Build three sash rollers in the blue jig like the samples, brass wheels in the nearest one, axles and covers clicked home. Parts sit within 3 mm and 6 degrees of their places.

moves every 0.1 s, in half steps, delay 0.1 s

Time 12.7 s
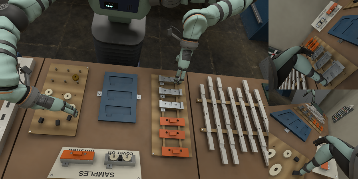C564 R446641293500600500598500479081t513490603i520589604m506590605e402608364 L555641339500600500504500600081t513510603i520411604m505410605e619588404

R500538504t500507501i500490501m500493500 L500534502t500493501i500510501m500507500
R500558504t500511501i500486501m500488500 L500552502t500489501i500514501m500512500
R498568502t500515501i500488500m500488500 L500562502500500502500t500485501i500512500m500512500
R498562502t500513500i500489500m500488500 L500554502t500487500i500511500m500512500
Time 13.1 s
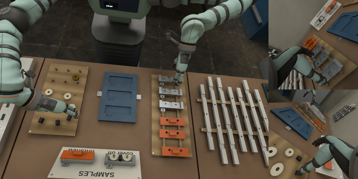C564 R446646293500600500598500479078t513493604i520582606m505586605e401612364 L556646339500600500504500600078t513507604i520418606m505414605e619590403

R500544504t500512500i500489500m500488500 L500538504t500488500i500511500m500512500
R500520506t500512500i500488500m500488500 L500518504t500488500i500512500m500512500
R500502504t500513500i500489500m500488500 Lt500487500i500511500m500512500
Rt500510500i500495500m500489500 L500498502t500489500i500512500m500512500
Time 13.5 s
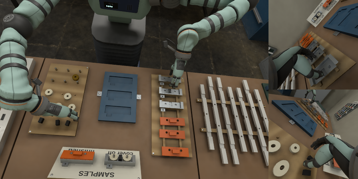C564 R446659293500600500598500479044t513510605i520566606m505569605e401618365 L556657339499600500504500600044t513490605i520434606m505431605e619594401

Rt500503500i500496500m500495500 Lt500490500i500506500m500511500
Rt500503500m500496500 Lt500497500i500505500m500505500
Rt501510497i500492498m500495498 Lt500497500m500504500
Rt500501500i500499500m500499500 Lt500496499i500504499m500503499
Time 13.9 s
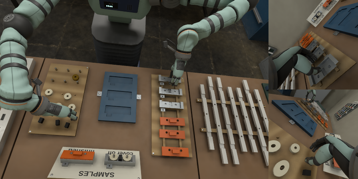C564 R446659293500600500598500479028t513518605i520559606m505559605e401618365 L556657339499600500504500600022t513478605i520444606m505444605e619594401

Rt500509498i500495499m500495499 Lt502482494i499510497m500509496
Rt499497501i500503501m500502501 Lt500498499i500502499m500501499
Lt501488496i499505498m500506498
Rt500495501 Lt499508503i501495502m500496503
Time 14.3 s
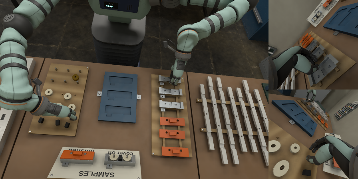C564 R446659293500600500598500479017t513525603i520555605m505555605e401618365 L556657339499600500504500600005t514468602i519451604m505450603e619594401

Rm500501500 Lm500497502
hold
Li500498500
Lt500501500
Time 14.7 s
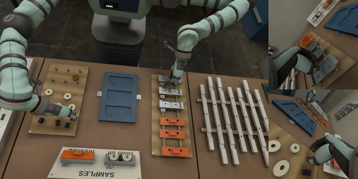C564 R446659293500600500598500479025t513521604i520558606m505558605e401618365 L556657339499600500504500600015t513474604i520447606m505447605e619594401

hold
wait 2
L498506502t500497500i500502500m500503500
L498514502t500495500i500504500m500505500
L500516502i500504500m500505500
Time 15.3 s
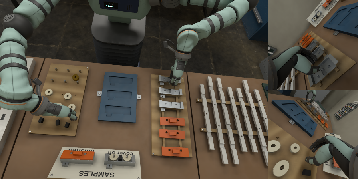C564 R446659293500600500598500479025t513520604i520558606m505558605e401618365 L556658339500600500504500600016t513475604i520446605m505447605e619594400

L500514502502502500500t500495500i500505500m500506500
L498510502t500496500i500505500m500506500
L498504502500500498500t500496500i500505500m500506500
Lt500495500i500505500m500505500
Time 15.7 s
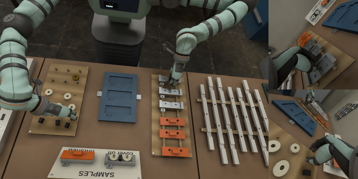C564 R446659293500600500598500479025t513520604i520558606m505558605e401618365 L556662339499600501505499600006t513470605i520451605m505452606e619596399

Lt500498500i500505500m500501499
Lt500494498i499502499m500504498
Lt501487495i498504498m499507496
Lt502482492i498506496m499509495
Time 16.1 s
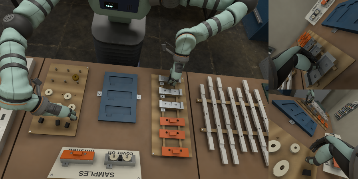C564 R446659293500600500598500479025t513520604i520558606m505558605e401618365 L556662339500600501505499600000t513468605i520456606m506455606e619596399

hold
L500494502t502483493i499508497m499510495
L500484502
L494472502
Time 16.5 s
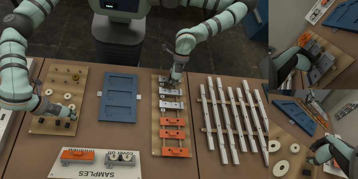C564 R446659293500600500598500479025t513520604i520558606m505558605e401618365 L556662339500600501505499600000t513466604i520455605m506456605e619596399

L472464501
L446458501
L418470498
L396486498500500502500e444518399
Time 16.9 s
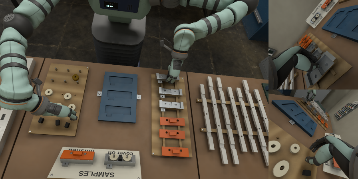C564 R446659293500600500598500479025t513520604i520558606m505558605e401618365 L552657339500600501505499600000t513467604i520456605m506457605e617595395

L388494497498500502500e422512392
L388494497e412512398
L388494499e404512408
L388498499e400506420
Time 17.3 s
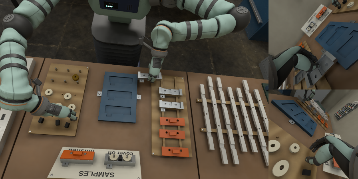C564 R446659293500600500598500479025t513520604i520558606m505558605e401618365 L527654337500600500505500600000t514467604i520456605m506457605e601598373

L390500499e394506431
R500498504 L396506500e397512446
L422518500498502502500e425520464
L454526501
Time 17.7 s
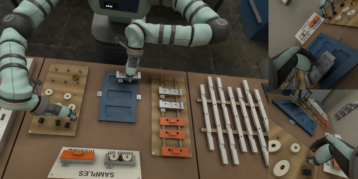C564 R446659293500600500598500479025t513520604i520558606m505558605e401618365 L505655337500600500505500600000t514467604i520456605m506457605e578599357

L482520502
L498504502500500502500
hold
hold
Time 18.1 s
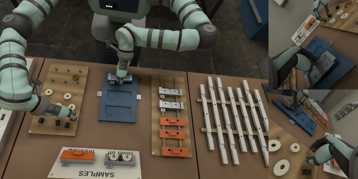C564 R446659293500600500598500479025t513520604i520558606m505558605e401618365 L496660336499600499505501600000t514467604i520456605m506457605e571602355

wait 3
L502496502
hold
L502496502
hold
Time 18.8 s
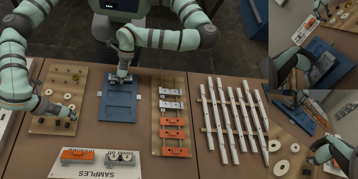C564 R446659293500600500598500479025t513520604i520558606m505558605e401618365 L496660336499600499505501600000t514467604i520456605m506457605e572602355

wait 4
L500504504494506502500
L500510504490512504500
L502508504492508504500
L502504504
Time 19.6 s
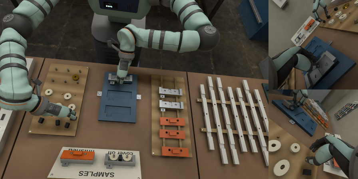C564 R446659293500600500598500479025t513520604i520558606m505558605e401618365 L496661336498600497508503600000t514467604i520456605m506457605e573605355

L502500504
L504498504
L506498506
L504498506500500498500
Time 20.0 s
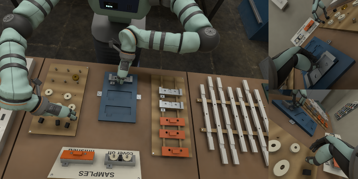C564 R446659293500600500598500479025t513520604i520558606m505558605e401618365 L497662337497600494511506599000t514467604i520456605m506457605e574606355

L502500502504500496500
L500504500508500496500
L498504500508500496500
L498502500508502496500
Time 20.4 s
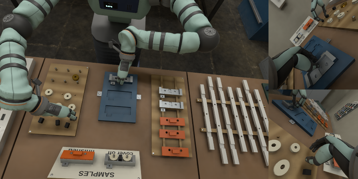C564 R446659293500600500598500479025t513520604i520558606m505558605e401618365 L497663337499600497511503599000t514467604i520456605m506457605e574606355

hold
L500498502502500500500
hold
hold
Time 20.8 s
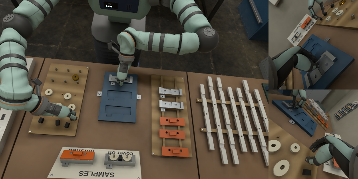C564 R446659293500600500598500479025t513520604i520558606m505558605e401618365 L497664337500600501511499599000t514467604i520456605m506457605e573606355

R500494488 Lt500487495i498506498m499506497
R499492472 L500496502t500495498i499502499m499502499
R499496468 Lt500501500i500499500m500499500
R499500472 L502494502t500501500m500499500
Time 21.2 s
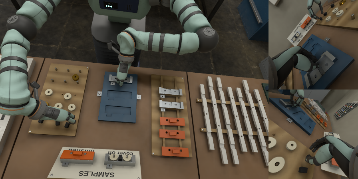C564 R445659289500600500598500479025t513520604i520558606m505558605e406617362 L497664337500600501511499599000t513467604i520455605m506456606e573606355

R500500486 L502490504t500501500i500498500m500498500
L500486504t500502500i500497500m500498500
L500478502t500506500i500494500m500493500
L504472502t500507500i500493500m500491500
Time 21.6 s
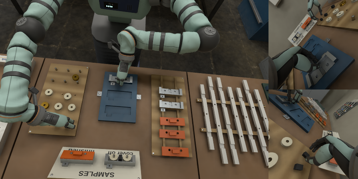C564 R445659285500600500598500479025t513520604i520558606m505558605e414616360 L497662337500600501511499599004t513470605i520453605m506454606e573605355

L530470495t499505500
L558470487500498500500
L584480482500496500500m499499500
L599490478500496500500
